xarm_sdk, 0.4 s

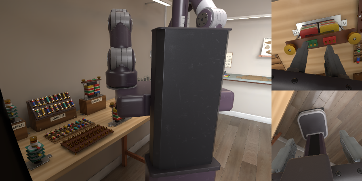R 335 -102 303, 0 0 -100, 0 -100 0, 94. L 436 172 177, 1 0 -100, -38 92 0, 36. Base. Camera -638 240 498, 95 -15 -26, -16 -99 0
right.set_servo_cartesian([335.2, -102.4, 302.9, 180.0, 0.1, 0.0])
right.set_gripper_position(850)
left.set_servo_cartesian([436.0, 172.2, 177.2, -180.0, 0.4, -157.6])
left.set_gripper_position(324)
base.move(0.0, 0.0, 0.0)

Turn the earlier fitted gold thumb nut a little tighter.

right.set_servo_cartesian([335.2, -102.6, 302.9, 179.9, 0.1, 0.0])
left.set_servo_cartesian([408.4, 201.5, 177.5, -179.9, 0.4, -121.5])
